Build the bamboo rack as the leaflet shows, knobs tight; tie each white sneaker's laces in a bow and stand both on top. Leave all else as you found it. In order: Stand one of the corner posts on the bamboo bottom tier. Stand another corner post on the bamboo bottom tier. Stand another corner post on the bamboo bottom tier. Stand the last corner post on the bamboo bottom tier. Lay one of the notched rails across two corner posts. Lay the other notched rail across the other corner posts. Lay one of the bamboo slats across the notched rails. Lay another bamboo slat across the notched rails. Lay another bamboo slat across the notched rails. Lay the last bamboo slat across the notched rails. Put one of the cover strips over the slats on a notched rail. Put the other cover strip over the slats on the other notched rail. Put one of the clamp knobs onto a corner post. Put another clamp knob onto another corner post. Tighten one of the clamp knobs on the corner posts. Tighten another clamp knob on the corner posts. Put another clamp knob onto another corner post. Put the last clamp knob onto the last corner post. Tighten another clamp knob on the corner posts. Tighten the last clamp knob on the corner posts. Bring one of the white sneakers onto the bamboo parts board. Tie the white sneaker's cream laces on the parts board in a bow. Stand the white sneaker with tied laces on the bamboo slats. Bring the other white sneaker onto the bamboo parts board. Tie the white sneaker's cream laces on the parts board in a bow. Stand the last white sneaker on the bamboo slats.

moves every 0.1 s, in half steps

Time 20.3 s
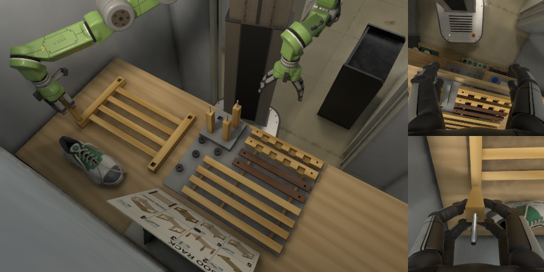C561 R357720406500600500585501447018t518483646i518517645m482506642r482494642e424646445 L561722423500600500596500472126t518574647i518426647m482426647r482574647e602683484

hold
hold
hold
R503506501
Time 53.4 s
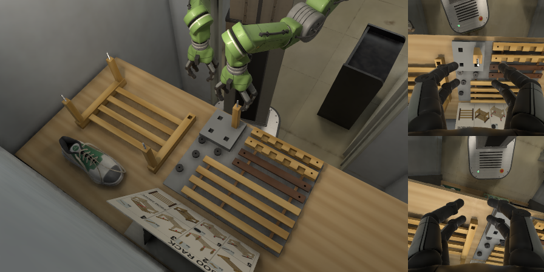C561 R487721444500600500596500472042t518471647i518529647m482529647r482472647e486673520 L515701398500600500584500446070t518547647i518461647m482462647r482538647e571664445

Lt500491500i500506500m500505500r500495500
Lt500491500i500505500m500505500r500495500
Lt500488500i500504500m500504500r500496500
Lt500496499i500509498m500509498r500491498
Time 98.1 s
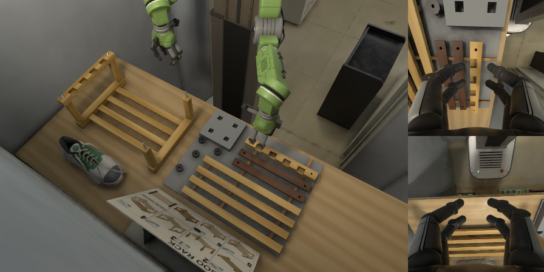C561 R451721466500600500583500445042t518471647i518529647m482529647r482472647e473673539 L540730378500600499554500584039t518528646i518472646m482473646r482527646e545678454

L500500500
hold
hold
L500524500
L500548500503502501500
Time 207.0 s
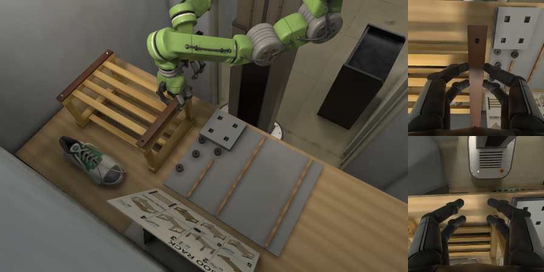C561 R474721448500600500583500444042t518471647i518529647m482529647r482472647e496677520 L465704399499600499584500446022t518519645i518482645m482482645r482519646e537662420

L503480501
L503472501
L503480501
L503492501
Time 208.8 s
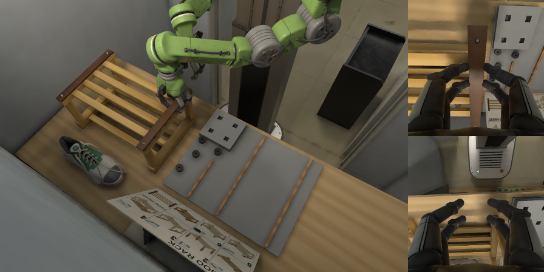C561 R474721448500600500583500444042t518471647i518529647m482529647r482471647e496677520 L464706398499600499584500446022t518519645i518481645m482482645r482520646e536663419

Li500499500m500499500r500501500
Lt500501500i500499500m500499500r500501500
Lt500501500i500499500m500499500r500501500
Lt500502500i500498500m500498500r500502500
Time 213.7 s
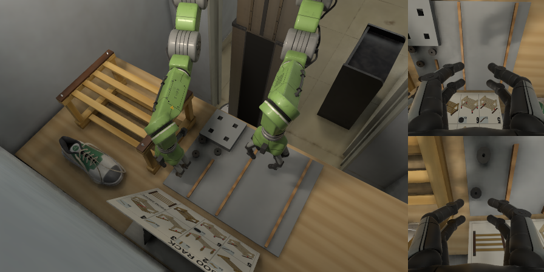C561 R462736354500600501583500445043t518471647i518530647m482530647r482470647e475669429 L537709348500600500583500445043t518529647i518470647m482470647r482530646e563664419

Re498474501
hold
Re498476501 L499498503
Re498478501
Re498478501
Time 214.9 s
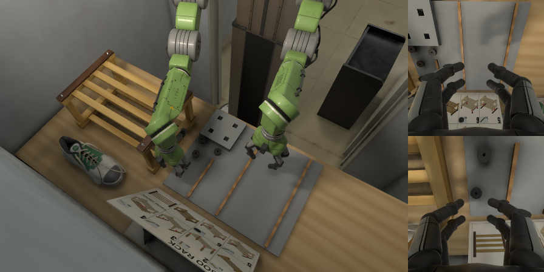C561 R461737353500600500583500445043t518471647i518530647m482530647r482470647e475669429 L537709348500600500583500445043t518529647i518470647m482470647r482530646e563664419

R502548504
R502554504
R502546504
R502534504
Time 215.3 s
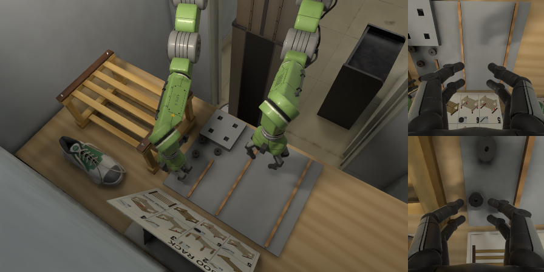C561 R462748354500600501583500445043t518471647i518530647m482530647r482470647e475670428 L537709348500600500583500445043t518529647i518470647m482470647r482530646e563664419

R499516503
hold
R499498503
hold
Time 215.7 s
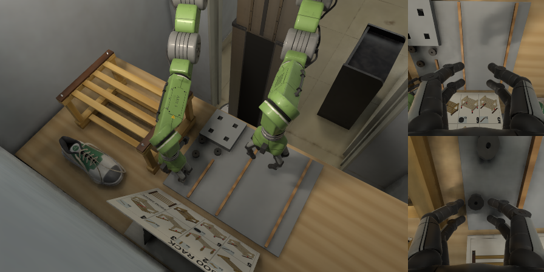C561 R462751354500600500583500445043t518471647i518530647m482530647r482470647e475670428 L537709348500600500583500445043t518529647i518470647m482470647r482530646e563664419

Rt500504500i500497500m500497500r500503500
Rt500506500i500492500m500491500r500509500
Rt500506500i500490500m500495500r500510500
Rt500506500i500495500m500494500r500505500
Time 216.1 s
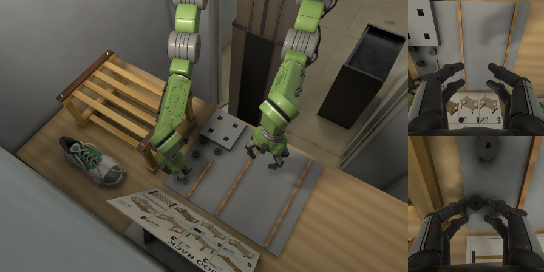C561 R462751354500600500583500445029t518477647i518522647m482524647r482478647e475670428 L537709348500600500583500445043t518529647i518470647m482470647r482530646e563664419

Rt500502500m500498500
Rt500506498i500493498m500491498r500507498
Rt500512496i500484495m500483495r500516495
Rt500516494i500478492m500478492r500522492
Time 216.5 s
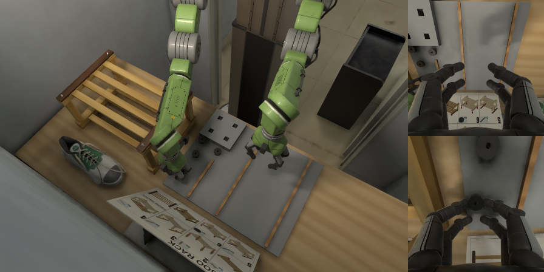C561 R462751354500600500583500445023t518481646i518520646m482511644r482489644e475670428 L537709348500600500583500445043t518529647i518470647m482470647r482530646e563664419

Rt500513495i500481493m500486494r500514494
Rt500511496i500485495m500497499r500503499
R499494503t500508497i500489496m500502501r500498501
R499474503t500506498i500492497m500505502r500495502
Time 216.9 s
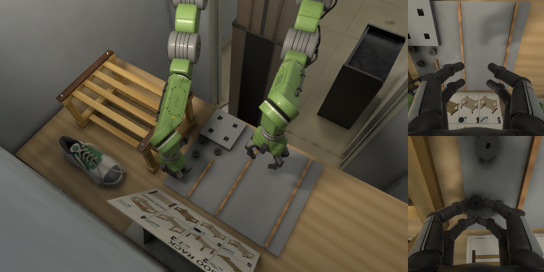C561 R462750354500600500583500445023t518481646i518520646m482508643r482493643e475670428 L537709348500600500583500445043t518529647i518470647m482470647r482530646e563664419

R501454502t500505499i500493498m500506502r500494502
R502440504t500503499i500495499m500506502r500494502
R500434504t500503499m500505502r500495502
R494424505500500500500i500496500m500504502r500496502
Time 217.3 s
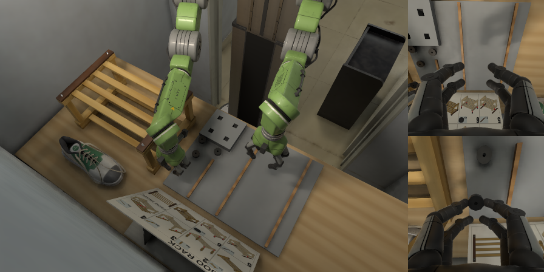C561 R462737354500600500583500445024t518480647i518521647m482514645r482486645e476670430 L537709348500600500583500445043t518529647i518470647m482470647r482530646e563664419

R488414506t500502499i500496499m500503501r500497501
R479404511t500502500
R470396516i500497499m500502500r500498500
R465392516i500496499m500501500r500499500
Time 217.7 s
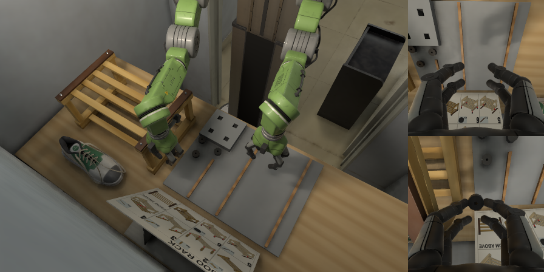C561 R457717356500600499583499445025t518480647i518521647m482517646r482483646e474667432 L537709348500600500583500445043t518529647i518470647m482470647r482530646e563664419

R464394517
R453404522i500496499
R437418530i500497499m500501500
R418448538
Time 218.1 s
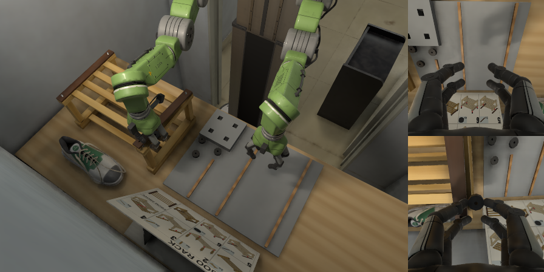C561 R446698361500600499583499445025t518480647i518521647m482517646r482483646e470659432 L537709348500600500583500445043t518529647i518470647m482470647r482530646e563664419

R403476543t500502499 L495500503
R397496549r500499500 L477506503
R397500549 L456516502
R397500549i500496499m500499500r500500501 L433528514
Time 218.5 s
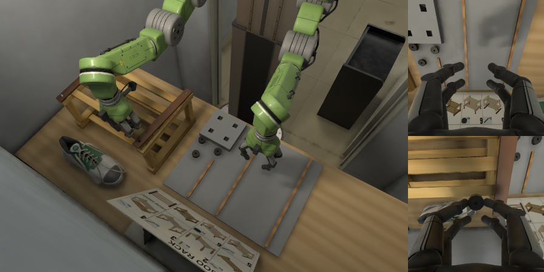C561 R425697371501600500583499445025t518480647i518521647m482518646r482483646e461657436 L531711348500600500583500445043t518529647i518470647m482470647r482530646e562665417

R396500547t500504499i500494499m500497500r500503500 L417536527
R396500547t500505499i500493498m500496499r500504499 L407538534
R399500548i500494498m500497499e454482515 L407540537
R399500548t500503499i500495499m500500499r500500499 L407540537
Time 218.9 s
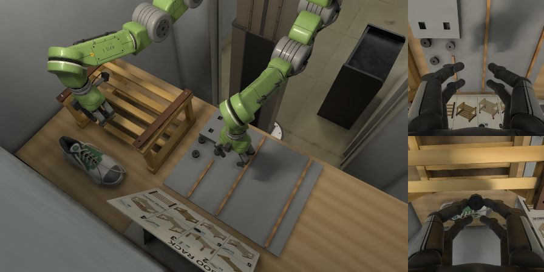C561 R403697381501600500583499445024t518480647i518520647m482514645r482486645e451654439 L511720356501600500583499445043t518529647i518470647m482470647r482530646e558670416

R399500548i500496499m500502501r500498501 L407542537
R399500548t500502499 L407542537
R400500547i500497499m500502501r500498501 L406542535
R400500547499500503500 L405540533
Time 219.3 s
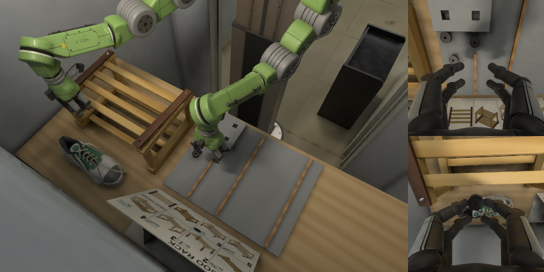C561 R381698391501600500583499445025t518480647i518521647m482516646r482484646e439650441 L491729363501600500583499445043t518529647i518470647m482470647r482530646e550674413

R400500547m500501500r500499500 L410538531
R400500547m500501500 L426532527
R406498544r500499500 L446524521
R423498538i500497499m500501500 L471512513
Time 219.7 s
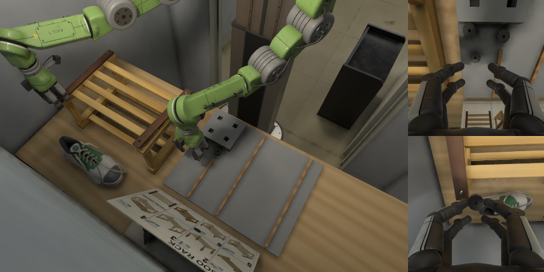C561 R360699401501600500583499445025t518480647i518521647m482517646r482483646e426643443 L476736368501600500583499445043t518529647i518470647m482470647r482530646e541675411

R443496529
R472496516
Ri500496499m500499500r500501500
Rt500503499i500495498m500498499r500502499
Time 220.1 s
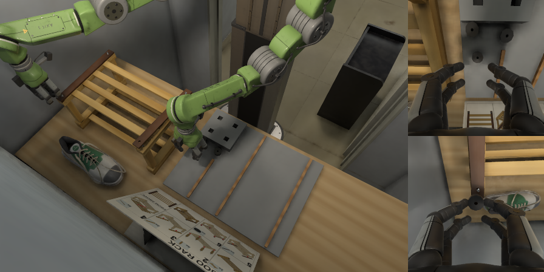C561 R354698404500600500583500445025t518480647i518521647m482518646r482483646e421639444 L476736369500600500584500445043t518529647i518470647m482470647r482530646e541676411

hold
Ri500495499m500499500
R503498501t500504499m500499500r500501500
Rt500505499i500494499m500498500r500502500 L503500501
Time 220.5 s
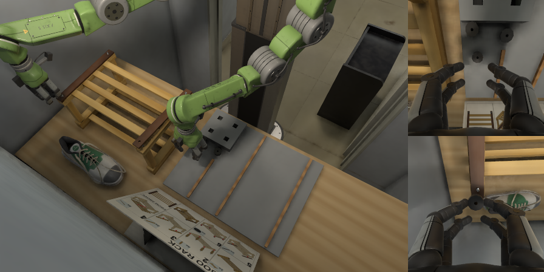C561 R354699404500600500583500445024t518480647i518521647m482516646r482484645e421639444 L476736369500600500583500445043t518529647i518470647m482470647r482530646e541676411

L504500500
Rt500503499i500495498m500499500r500501500
Rm500501500r500499500
Rt500502499i500496499m500502500r500498500
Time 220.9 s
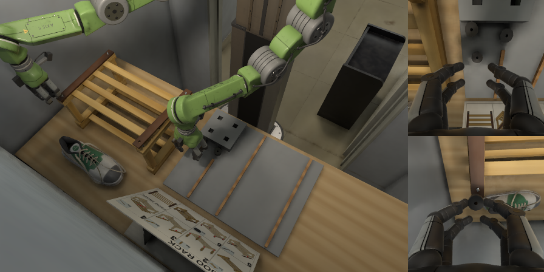C561 R354698404500600500583500445024t518480647i518520646m482515645r482485645e421639444 L476736368500600500583500445043t518529647i518470647m482470647r482530646e541676411

hold
Ri500497500m500502501r500498501 L503508501
L505528502
Ri500495498m500499500r500501500 L507546501
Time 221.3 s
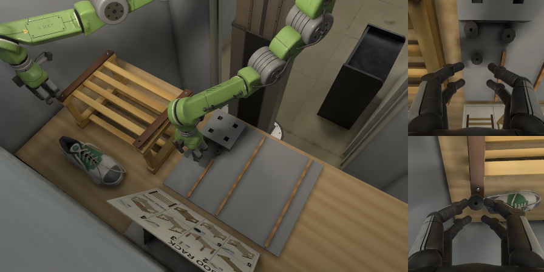C561 R354699404500600500583500445025t518480647i518521647m482517646r482483646e421639444 L477740369500600500583500445043t518529647i518470647m482470647r482530646e541676411

Ri500495499m500499500r500501500 L507554501
Ri500496499 L504550500
Ri500497499m500501500r500499500 L503542501
L503526501
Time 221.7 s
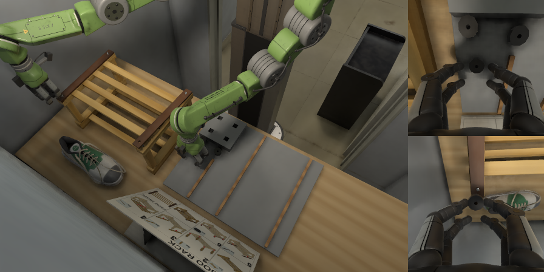C561 R354698404500600500583500445025t518480647i518521647m482517646r482484646e421639444 L477749368500600500584500445043t518529647i518470647m482470647r482530646e541679411

Rt500502500i500497499
Rr500499500
Rt500503499i500496499r500501500
Ri500497499r500501500
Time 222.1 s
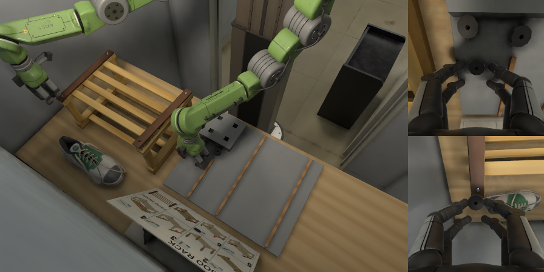C561 R354698404500600500583500445025t518480647i518521647m482517646r482483646e421639444 L477751369500600500584500445043t518529647i518470647m482470647r482530646e541679411

Rt500502499r500499500 Lt500495500i500506500m500506500r500495500
Rr500499500 Li500511500m500511500r500489500
Lt500494500i500505500m500506500r500490500
Rt500503499i500495499m500499500r500501500 Lt500494500i500506500m500506500r500495500
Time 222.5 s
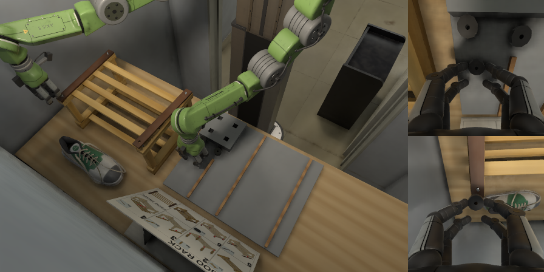C561 R354699404500600500583500445025t518480647i518521647m482517646r482483646e421639444 L477751369500600500584500445030t518524647i518478647m482478647r482521646e541679411

Rt500504499i500494498m500498499r500503499 Lt500498499i500503499m500503499
Rm500497499 Lt500493497i500512496m500512496r500491497
Lt500488495i500519493m500518493r500483494
Ri500495499m500499500 Lt500484495i500522492m500520492r500480492
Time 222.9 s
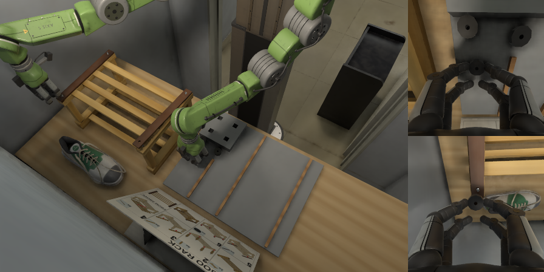C561 R354699404500600500583500445024t518480647i518520646m482515645r482485645e421639444 L477751369500600500584500445023t518520646i518481646m482492642r482509643e541679411

Ri500496499m500501500r500499500 Lt500484495i500522492m500514494
Rt500503499 Lt500487496i500519493m500506498r500494498
Ri500497499 L503488501t500490497i500515495m500501500r500499500
Rm500502501r500498501e499500498 L503468501t500493497i500511496m500497501r500503501e499486498
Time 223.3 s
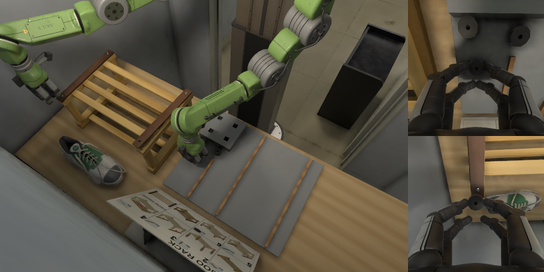C561 R354699404500600500583500445024t518480647i518520647m482516645r482484645e421639444 L477750369500600500584500445023t518520646i518481646m482494642r482507642e541679411

Ri500496499m500501500r500500501 L503450501t500495498i500508497m500495502r500505501
Rt500504499i500494499m500499500r500501500 L502440499t500497499i500506499m500493503r500506503
L503436501t500497499i500505499r500506502
Rt500503499m500499500 L500428500t500495499i500507498m500498501r500502501
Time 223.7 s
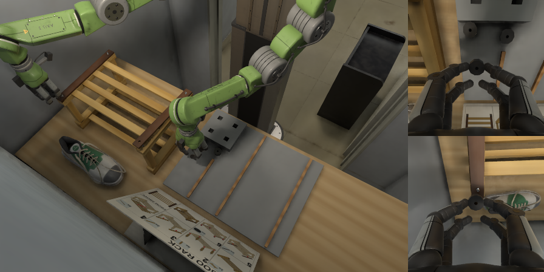C561 R354699404500600500583500445024t518480647i518520647m482516645r482485646e421640444 L477736369500600500583500445025t518521646i518480647m482488645r482514645e542676412

Ri500496498r500499500 L497420499
Rt500502499m500501500 L491406496t500493498i500509497m500502499r500498499
Ri500497499m500502501 L488398495t500494498
L488394495t500495499i500508498m500501500r500499500
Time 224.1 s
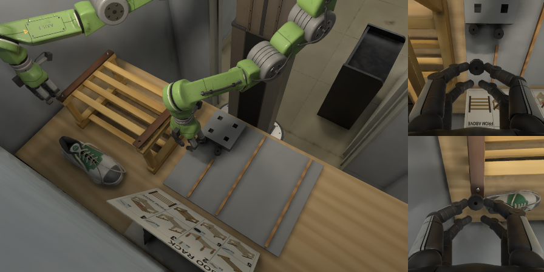C561 R354699404500600500583500445025t518480647i518520646m482516646r482484646e421639444 L475720368499600500583500445024t518521646i518481647m482489644r482513644e539670410

Rt500505499i500494499m500498500r500502500 L484396495i500507498m500499501r500501501
Rt500506499i500492498m500496499r500504499 L475400490
Rt500505499 L457420482t500496499i500505499m500498501r500502501
Rt500504499i500493498m500499499r500501499e499500498 L433450471t500497499i500504499m500497501r500502501e432444461
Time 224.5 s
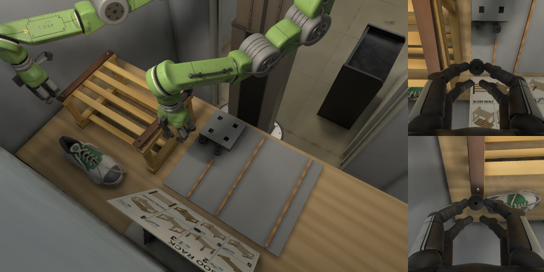C561 R355698404500600500583500445024t518481647i518520647m482514645r482487645e421640444 L467699365500600500583500445025t518521647i518480647m482488645r482514645e532659406

Rt500503499i500495498m500501500r500498500 L415476463r500503501
Ri500496499m500503500r500497501 L407494460t500498499i500503499m500497500
Rt500502499m500503501r500497501 L407502460m500498500r500503500
Ri500497499 L408504462
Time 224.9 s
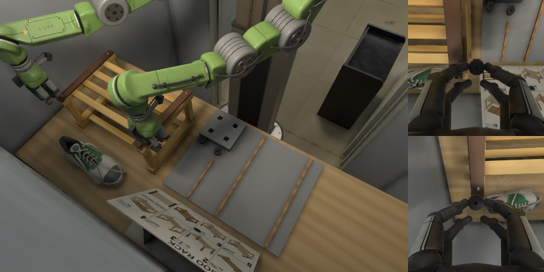C561 R354699404500600500583500445024t518480647i518521647m482516645r482485646e421640444 L450698358502600501583499445025t518521647i518480647m482485645r482516646e514649397

L420502467497500504500t500496499i500505499m500501500r500499500
Rm500501500r500499500 L437500474t500493498i500510497m500506498r500494498
Ri500496499 L462498483t500492497i500512496m500508497r500492497
Rt500503499i500495499m500499500r500501500 L486498494t500493498i500511497m500505498r500494498
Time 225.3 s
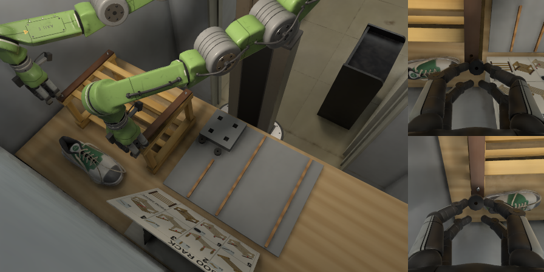C561 R354699404500600500583500445025t518480647i518521647m482517646r482483646e421640444 L435698352501600500583499445024t518520646i518481647m482490643r482511644e502639391

Rt500504499i500494498m500498499r500502499 L500500500t500495498i500509497m500501500r500499500
Rt500505499i500493498m500497499r500503499 Lt500496499i500507498m500497501r500503501
Rt500504499 L504498500499500503500t500497499i500506498m500496502r500505502
Ri500494499m500499500r500501500 L502498508499518503500t500497500i500504499m500495502r500505502
